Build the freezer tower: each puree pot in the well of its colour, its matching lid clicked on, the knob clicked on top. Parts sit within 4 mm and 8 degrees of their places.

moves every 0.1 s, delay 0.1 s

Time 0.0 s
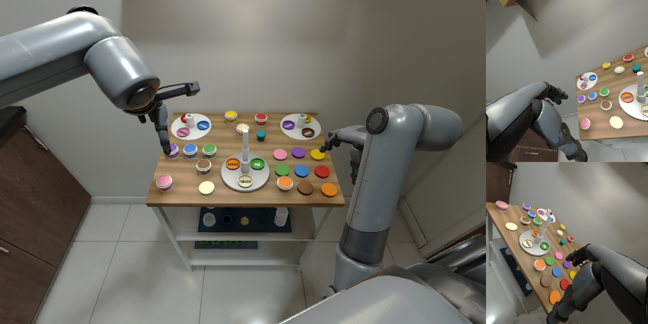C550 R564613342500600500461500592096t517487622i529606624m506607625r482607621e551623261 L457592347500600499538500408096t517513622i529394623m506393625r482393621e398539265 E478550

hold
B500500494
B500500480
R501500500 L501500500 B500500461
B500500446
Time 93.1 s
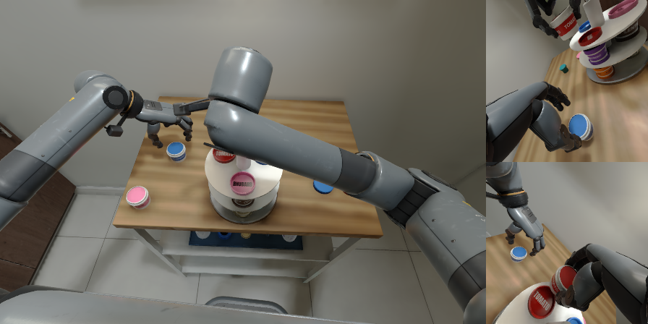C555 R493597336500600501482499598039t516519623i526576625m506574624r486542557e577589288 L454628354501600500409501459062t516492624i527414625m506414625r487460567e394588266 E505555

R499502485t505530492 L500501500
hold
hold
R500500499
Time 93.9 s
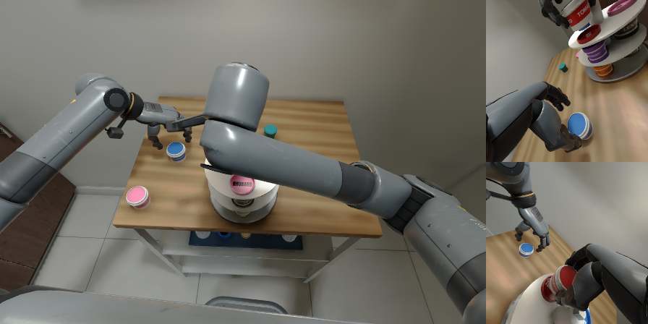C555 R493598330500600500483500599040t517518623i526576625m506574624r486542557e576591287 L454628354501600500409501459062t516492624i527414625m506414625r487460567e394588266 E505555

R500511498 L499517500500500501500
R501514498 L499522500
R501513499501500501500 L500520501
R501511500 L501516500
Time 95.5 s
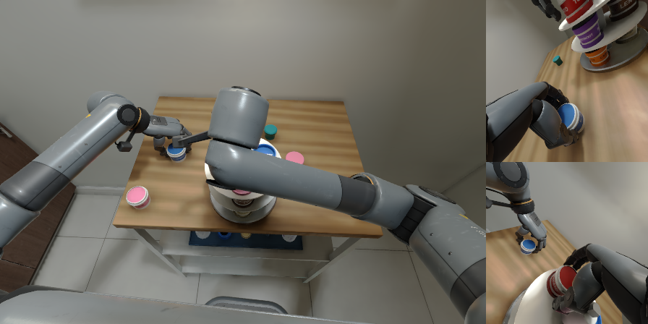C555 R493605330499600502483498599062t517507624i527586625m506585624r487540564e579594284 L454640354500600500409500459039t516482623i526425625m506428624r487460563e396591265 E505555

R500498500r500500502 Lr500500497
R500485499 Li499513498m500510497r500500497
R501471499r500500501 L500498499
R506459501500498499500e496486513 L500486499r500499497
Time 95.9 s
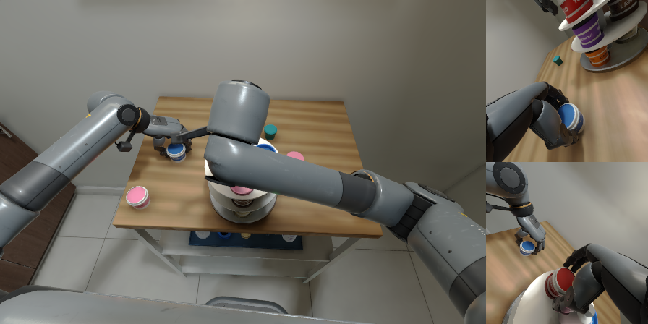C555 R493600330499600502483498599062t517507624i527586625m506585624r487540566e578593284 L454640354500600500409500459040t516483623i526425625m506428625r487460559e396591265 E505555

R514454503500495499500i500501500m500501500e503482513 L502471500
R529462507500489500500 L511460501500503500500
R541476510500484500500 L522456502500507500500t503475494i499515497m500512496r500499499
R549492510500482499500 L531457502500511500500t504472493i499516496m500513496r500498499
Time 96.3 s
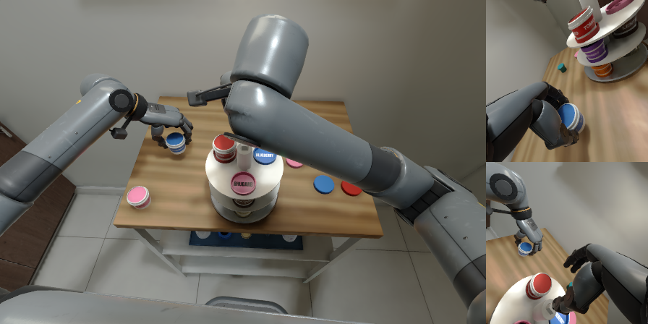C555 R502584332499600502471498596062t517507624i527586625m506586624r487540567e581587288 L457627354500600500408500462040t516483623i526425625m506428625r487459557e395589267 E505555

R550504508500481499500 L537460501500513500500t504469492i499518496m500514495
R549515505500482499500 L541464499500514500500
R547523503500482500500 L543467497499515500500
R545529500500483500500 L544471494499516500500
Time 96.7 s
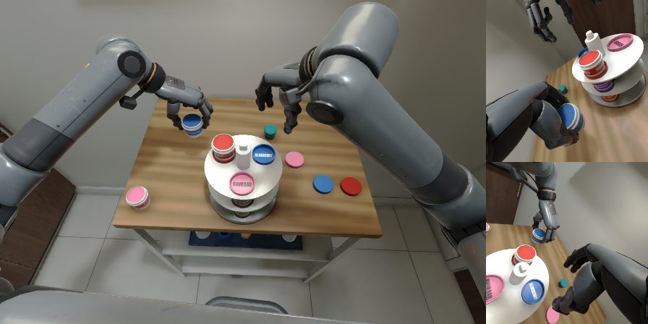C555 R523587335500600502446498584062t517507624i527587625m506586624r487540567e598589276 L473610354500600500402500481039t516483623i526425625m506428624r486457556e400585279 E505555

R544533498500485499500 L546474491500516499500
R541537496500486499500 L547478486500516499500
R537540494500488499500 L547481482500516500500
R534541492500490499500 L546487476500515500500
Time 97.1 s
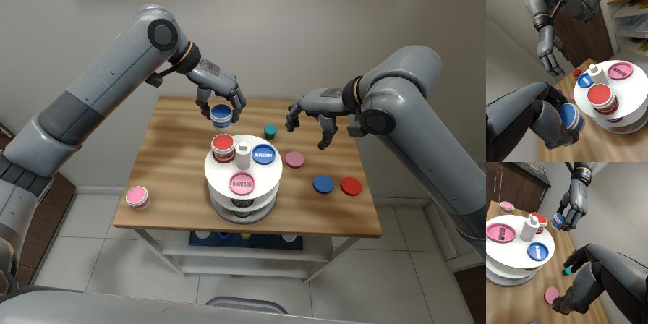C555 R541602334500600502428498569062t517507624i527587625m506586624r487540567e610593258 L493600350500600500400500505039t516483623i526425625m506428624r486457556e410581292 E505555

R532542491500491499500 L544492471500515499500
R529543490500492500500 L538497467500514499500
R526540490500494500500 L531502466500513500500
R519530492 L521503472500510500500
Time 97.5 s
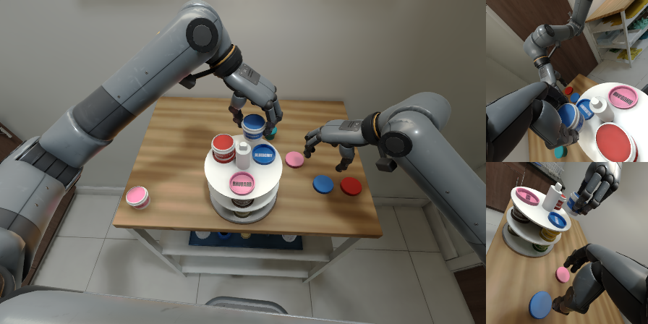C555 R555621330499600502420498559062t517507624i527587625m506586624r487540567e615595242 L511597337500600500404500527039t516483623i526425625m506428624r486457556e421581299 E505555

R511519495500499499500 L512503481500506499500
R505509498 L505502491
R501503499
hold
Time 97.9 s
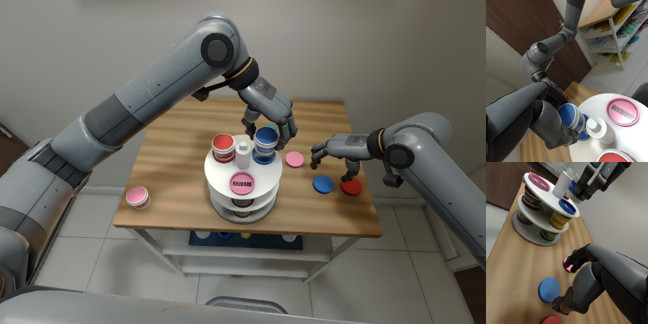C555 R560628329500600502418499558062t517507624i527587625m506586624r487540567e616595235 L516598330501600500406501535039t516482623i526425625m506428624r486457556e424583300 E505555

hold
R500513500 L499505500499500500500
R500527500e493510495 L498510501498500500500
R500532501 L499513502
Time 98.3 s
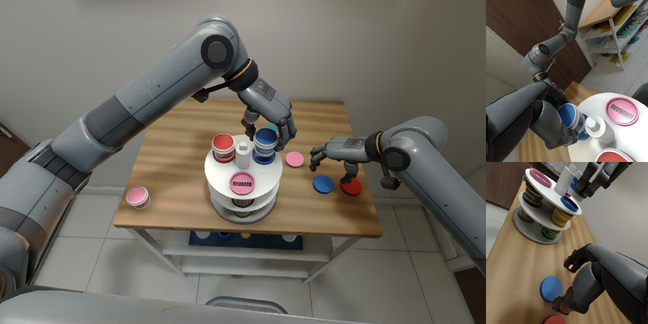C555 R560632329500600502418499558062t517507624i527587625m506586624r487540567e615595235 L516600330501600499406501535039t516482623i526425625m506428624r486457556e424583299 E505555

R500528501 L500513501
R501520500 L500511500
R500511499t500503500i500498500m500497500 L500508499t503476495i499513498m500511497
R500505499t500509500i499493500m500492500 Lt501492499i500504499m500504499
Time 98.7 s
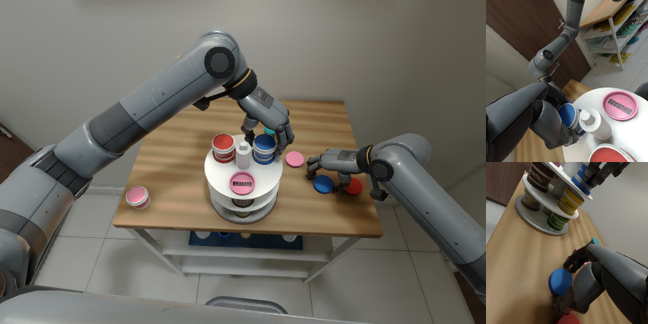C555 R560642329500600502418499558062t517507624i527587625m506586624r487540567e613599233 L516605330501600498406501535039t516483623i526425625m506428624r486457556e423585298 E505555

Rt500512500i499489500m500488500 Lt500501500i500499500m500499500
Ri499489500m500494500 Lt500501500i500499500m500499500
Rt501504500i500495500m500495500 L500499501t500502500i500499500m500498500
Rt501506499i500498499m500498499 Lt500502500i500498500m500498500
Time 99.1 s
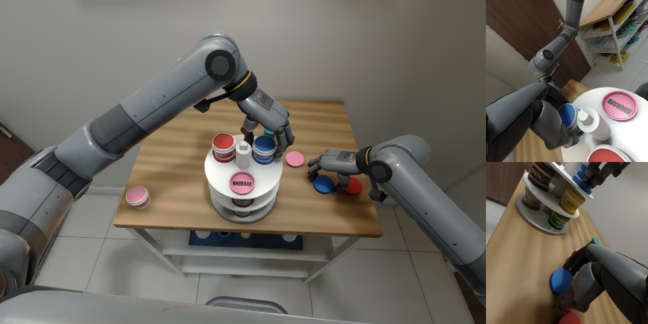C555 R560642329500600502419499558050t516512624i527580625m506578625r487540567e613599233 L516605330501600498406501535043t516485624i526423625m506426625r486457556e423586298 E505555

Rt502518498i499493499m500493498r500500497 Lt500505500i501495500m500493500r500501502
Rt503529495i499487498m500488497 Lt501509500i501490500m500488500r500501505
Rt503531494i499486498m500487497r500500497 Lt501507500i501492500m500490500r500501505
Rt503532493i499484497m500485496r500500497 Lt501504500r500501505
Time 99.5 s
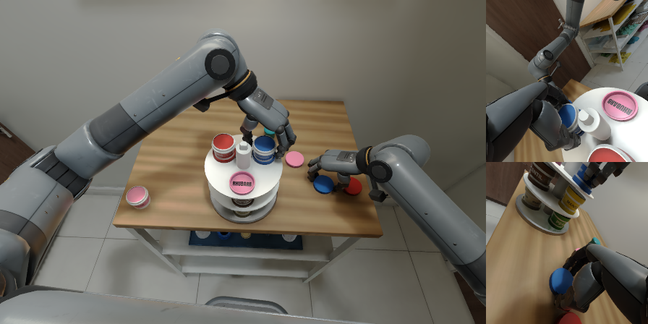C555 R560643329501600502419499558048t516513624i526579625m506576624r487540564e613599233 L516605330501600498406501535058t516491624i527416625m506417625r487458559e423586298 E505555

R499500501i499483497r500500497 Li500499500r500501505
R499487500r500500497 Lt500499500r500501504
R499471501r500500497 L500497500t500499500r500501504
R495458505 L500484500
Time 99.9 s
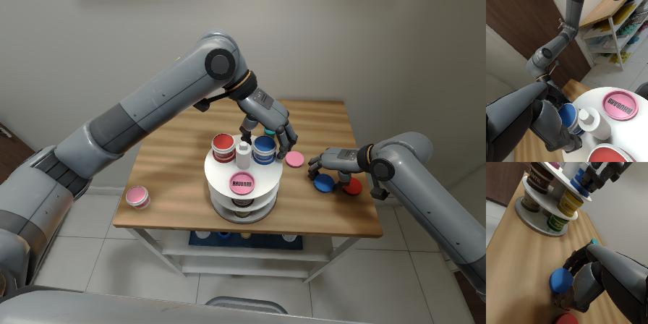C555 R560639329500600502419499558047t516514624i526579625m506576624r487540561e613598233 L516605330501600498406501535062t517493624i527414625m506414625r487459565e423585298 E505555

R490452508r500501497 L498471500
R484450512 L490462500500499500500
R480452514 L480460499499497500500
R475453515r500501499 L466470498500494500500
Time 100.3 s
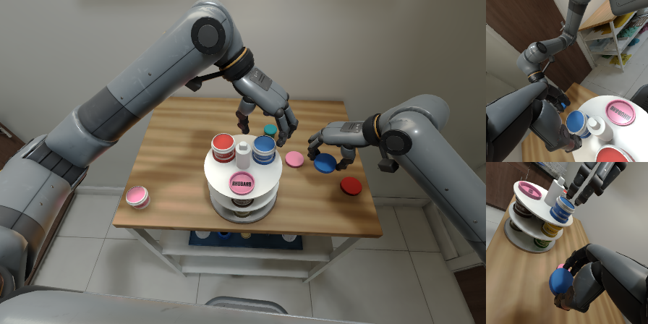C555 R554618333500600502419499558047t516514624i526579625m506576624r487541558e615594242 L513591330501600498406501533062t517492624i527414625m506414625r487460567e423581300 E505555

R471456514500500501500 L454483497500492500500
R467459511 L448495496500492500500
R463462506e484493537 L448504496500493500500
R459468498 L449510496499494501500
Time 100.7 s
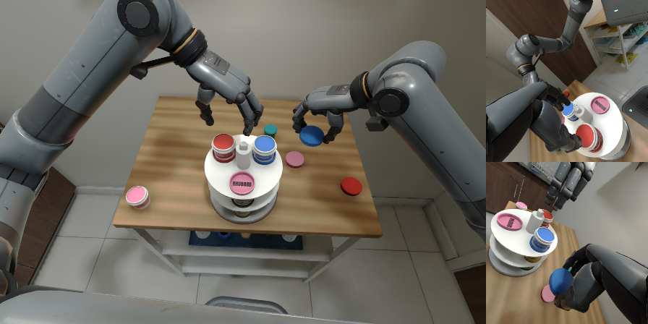C555 R542600338500600502419499558047t516514624i526579625m506576624r487542557e612590259 L494585329502600499403502522062t517492624i527414625m506414625r487460567e410579293 E505555

R456475491 L450514495499495501500e470506463
R456484484 L451519494500495501500
R459490481 L452523493500495501500
R470495483 L454526493500496500500
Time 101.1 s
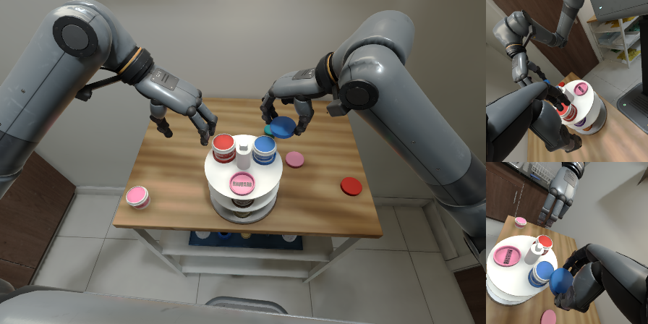C555 R523590334500600502419499558047t516514624i526579625m506576624r487542557e604589271 L472592327501600499401501514062t517492624i527414625m506414625r487460567e396582277 E505555

R482498489 L457529492500496500500
R492500495 L461532491499495501500
L463535491500494501500
L465537490500492501500
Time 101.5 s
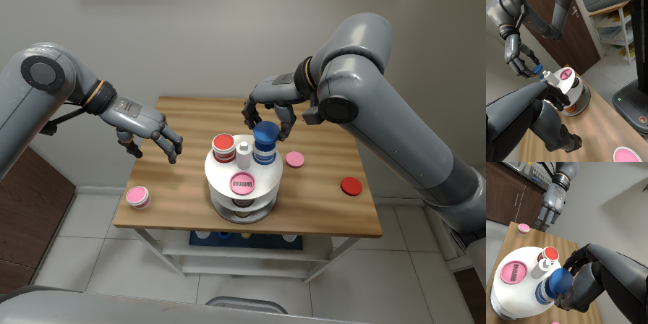C555 R516589330500600502419499558047t516514624i526579625m506576624r487542557e601589275 L454605323502600499400502507062t517492624i527414625m506414625r487460567e388584258 E505555

L467539488500491501500
L470538488500489501500
L474536489500488501500
L482527492500490501500
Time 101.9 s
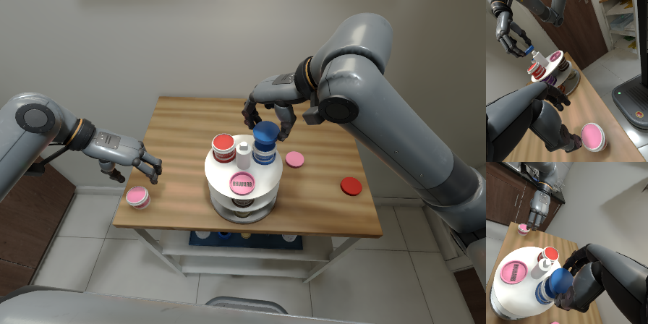C555 R516589330500600502418499558047t516514624i526579625m506576624r487542557e601589275 L440622318502600500400502492062t517492624i527414625m506414625r487460567e387587239 E505555

L489516495500493501500
L495507498
hold
hold
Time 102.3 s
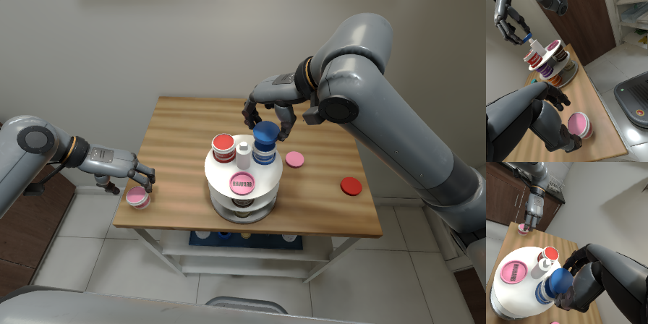C555 R516589330500600502418499558047t516514624i526579625m506576624r487542557e600589275 L435628316501600500401501483062t517492624i527414625m506414625r487460567e388588231 E505555

R500508500t504534492i499483497m500485496r500501499
R500516500499500500500t504535491i499482497m500484495
R500518499
R500517500
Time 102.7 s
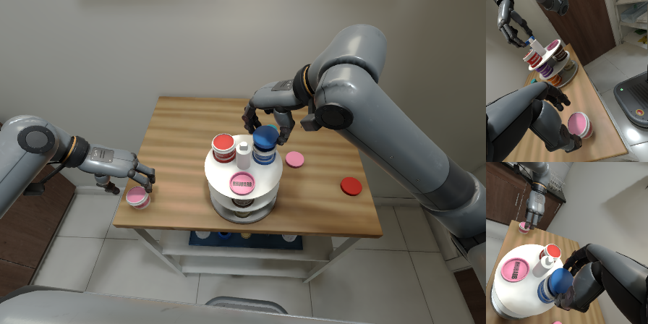C555 R516594330500600501418499558047t516514624i526579625m506576624r486543556e601590273 L435628316501600500401501483062t517492624i527414625m506414625r487460567e388588231 E505555

R501516500t504534491
R500515500t504537489i498480496m500482494
R500513500t504540488i498478496m500481494
R501514499t505541488
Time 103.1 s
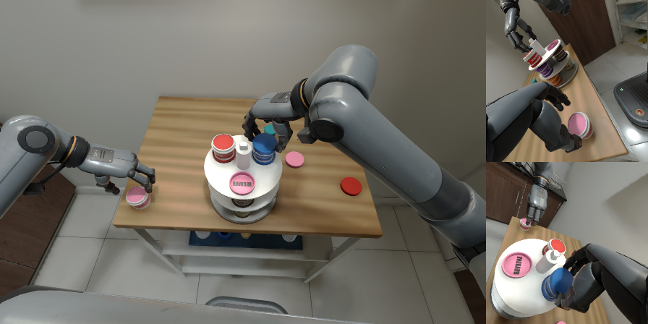C555 R516599330500600502418498558047t516514623i526579625m506576624r486543556e601593270 L435628316501600500401501484062t517492624i527414625m506414625r487460567e388588231 E505555

R501514499 L500501501
R501513500m500480494
hold
hold
R500505500t504531493i499483497m500485496
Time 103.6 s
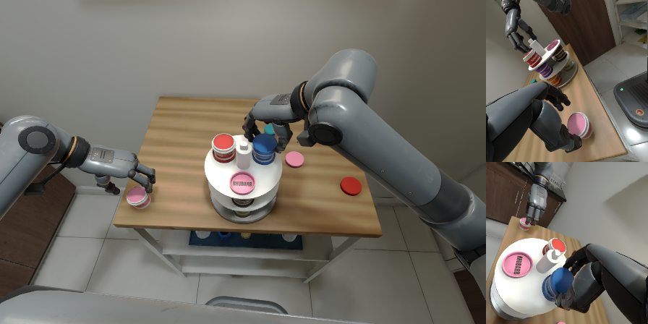C555 R516600330499600503419498558046t515514623i526579625m506576624r486543556e602593270 L435628316501600500401501484062t517492624i527414625m506414625r487460567e388589231 E505555

R500498501t501511499i500494500m500495499
R500498501t500499500i500501500m500501500
R500498500t500499500m500501500
R500496499t500499500i500502500m500502500
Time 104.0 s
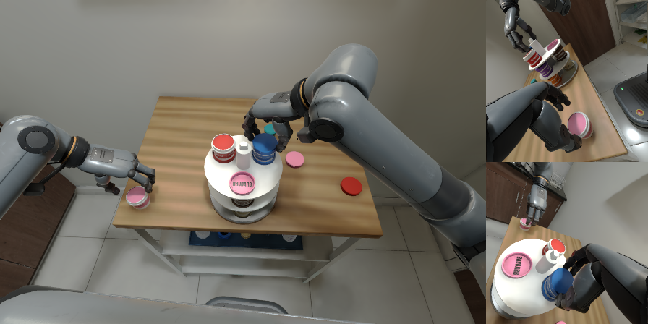C555 R516599330500600501418499558049t515513623i527579625m506577624r486543556e601592270 L435628316501600500401501483062t517492624i527414625m506414625r487460567e388588230 E505555

R501492499t500499500i500502500m500502500
R503482501t500494500i501506500m500505500r500499502
R509475503t501493500i501507500m500507500r500499505
R523476505t501495500i500504500r500497507
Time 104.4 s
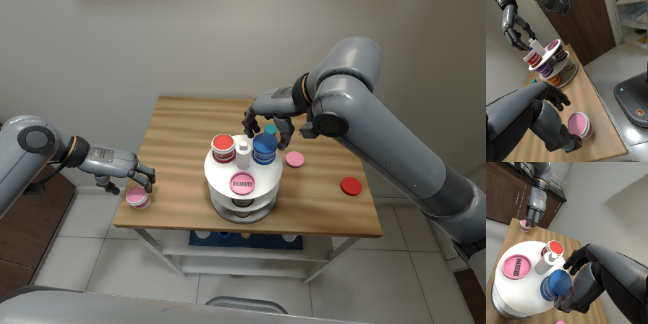C555 R516595330500600501419499558054t515511623i527583625m506580624r486543556e601591272 L435628316501600500401501484062t517492624i527414625m506414625r487460567e388588231 E505555

R538481506t501499500m500504500r500498507e514494491
R547493505t501501500r500499505
R549506502r500500504
R547515500
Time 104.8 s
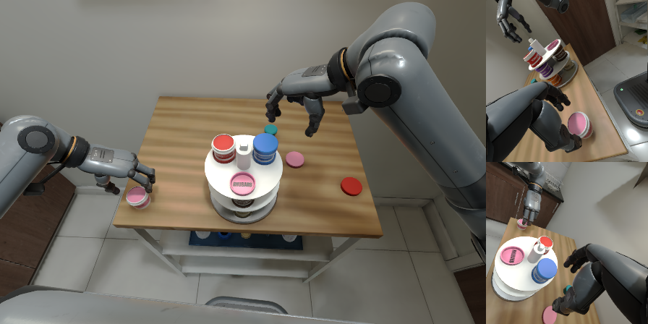C555 R531588332500600502418499558064t516506623i527587625m506586624r487540564e607588268 L435628316501600500401501484062t517492624i527414625m506414625r487460567e388588231 E505555

R544522498500500499500
R541527497
R539530496
R538533495
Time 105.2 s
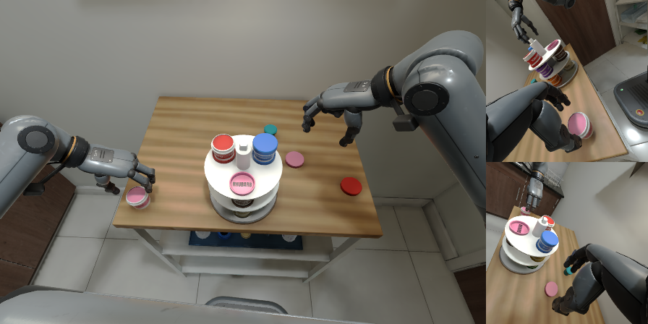C555 R550596332500600502418499558063t517507623i527587625m506586624r487540567e615590253 L435628316501600500401501484062t517492624i527414625m506414625r487460567e388588231 E505555

R536535495
R534537495
R532537494
R530537494501500499500
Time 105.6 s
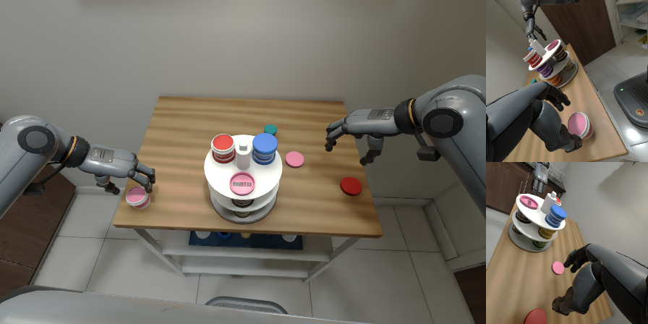C555 R566612329500600502418499558063t517507623i527587625m506586624r487540567e617593238 L435628316501600500401501484062t517492624i527414625m506414625r487460567e388588231 E505555

R527534495
R519526497
R512516498
R505507499
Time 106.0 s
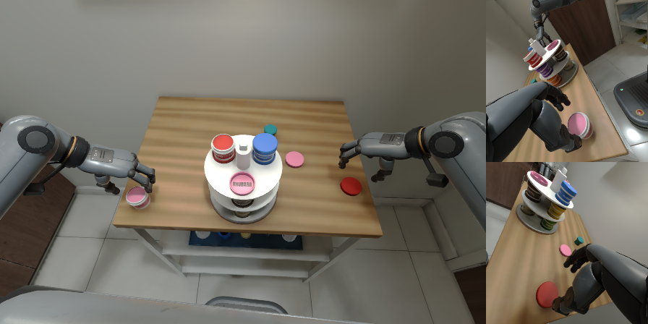C555 R577626327500600503418499558063t517507623i527587625m506586624r487540567e617594229 L435628316501600500401501484062t517492624i527414625m506414625r487460567e388588231 E505555

R501502500
hold
hold
R500514500e495506498
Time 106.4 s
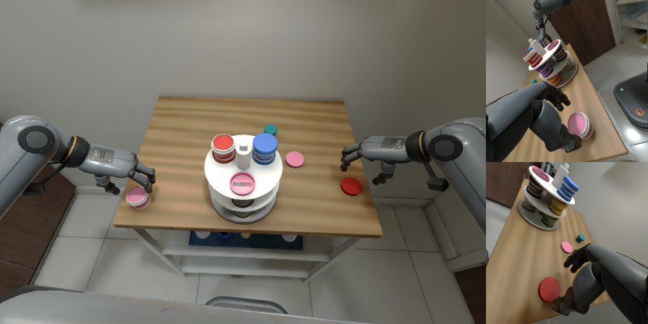C555 R579628327500600502419499558063t517507623i527587625m506586624r487540567e617594228 L435628316501600500401501484062t517492624i527414625m506414625r487460567e388588231 E505555

R500527500
R500531500
R501528500
R501521499
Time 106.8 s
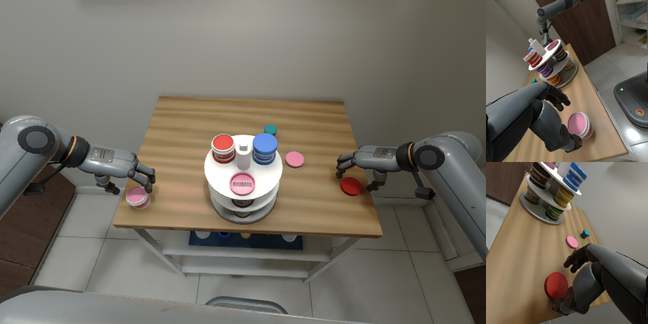C555 R579639327500600502418499558063t517507623i527587625m506586624r487540567e614597228 L435628316501600500401501484062t517492624i527414625m506414625r487460567e388588231 E505555

R500512499t500503500i500498500m500497500
R499505500t500509500i499492500m500492500
R500502500t500513500i499489500m500488500
Rt500502500i500497500m500497500
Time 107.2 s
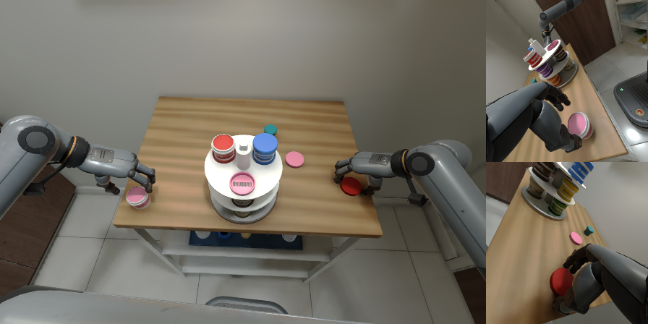C555 R579643327501600503418499558057t516509623i527583625m506582624r487540567e613598227 L435628316501600500401501484062t517492624i527414625m506414625r487460567e388588231 E505555

Rt501512499i500496499m500496499r500500499
Rt502523497i499491499m500492498r500500497
Rt503532494i499486498m500487497
R499500501500500501500m500488497r500500497
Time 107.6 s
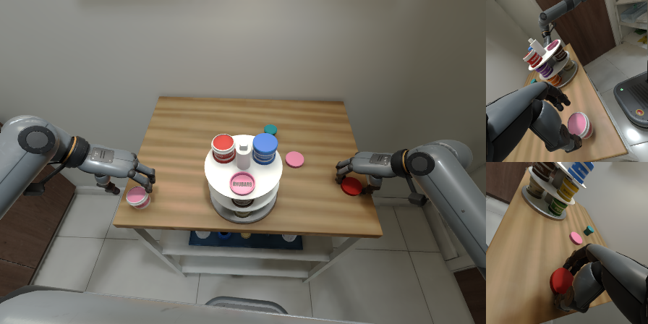C555 R579643327501600502419499558049t516513623i527580624m506578624r487540565e613598227 L435628316501600500401501484062t517492624i527414625m506414625r487460567e388588231 E505555

R499488501t503532493i499484498m500485497r500500497
R497472501500499501500m500485496r500500497
R490458504500496500500r500500497
R482453507500492500500r500500497
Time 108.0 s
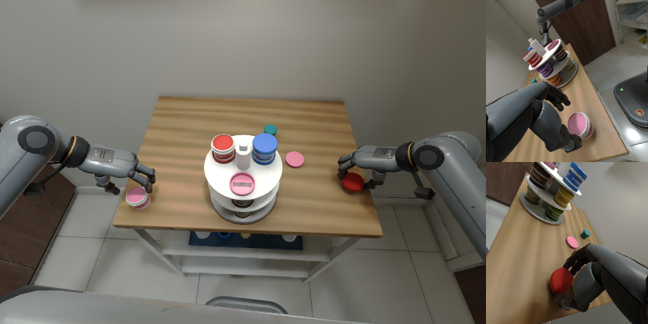C555 R578635327500600502418499557047t516515624i527580625m506578624r487540561e614597228 L435628316501600500401501484062t517492624i527414625m506414625r487460567e388588231 E505555

R475454511500490500500
R469457513500488500500r500501498
R465460513499487500500
R462463512499487501500
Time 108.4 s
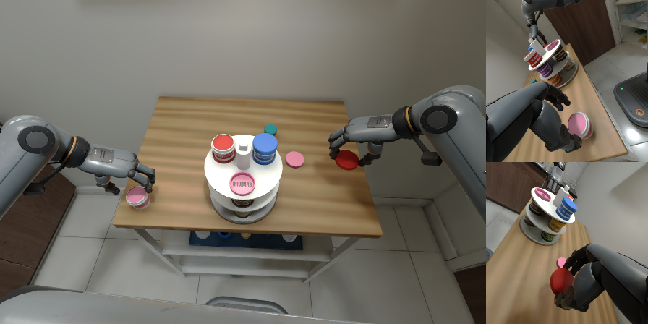C555 R566615332500600503410499543047t516515624i527579625m506578624r487541558e617593241 L435628316501600500401501484062t517492624i527414625m506414625r487460567e388588231 E505555

R459466511500487501500r500501499e487494543
R457468510500486501500e484494544
R455470509500486500500e482491543
R454473508500487500500r500501499
